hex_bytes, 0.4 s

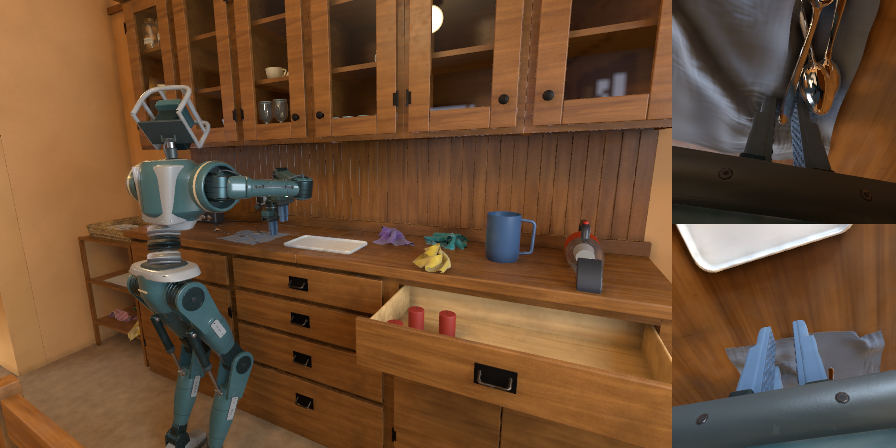R -255 309 1699, 0 100 0, -53 0 -85, 18. L -327 400 1808, 0 100 0, 55 0 84, 16. Base. Camera 599, -1 20 98, 100 3 0

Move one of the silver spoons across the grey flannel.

800800800800800800D62800800800800800800E8B800800800
